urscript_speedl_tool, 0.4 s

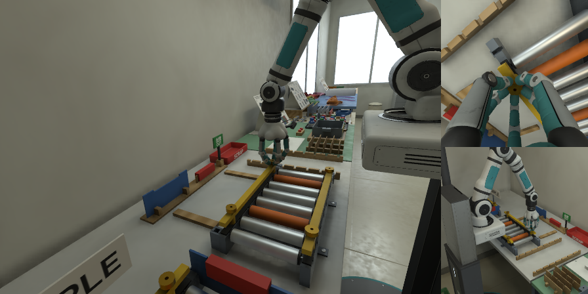R 173 318 761, 0 100 0, -46 0 -89, 21, tips 0 -18 146, 17 -8 147, 12 15 146, -11 15 147, -17 -5 146. Base. Camera 421, -2 31 95, 100 8 0

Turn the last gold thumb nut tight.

speedl(in_tool([0.003, 0.001, -0.001, 0.00, 0.00, 2.00]), a=5)
rq_move(245)
set_thumb([0.000, 0.000, 0.000])
set_index([0.000, 0.000, 0.000])
set_middle([-0.002, -0.003, -0.001])
set_ring([0.000, 0.000, 0.000])
set_little([0.001, 0.000, 0.001])
set_base([0.000, 0.000, 0.000])
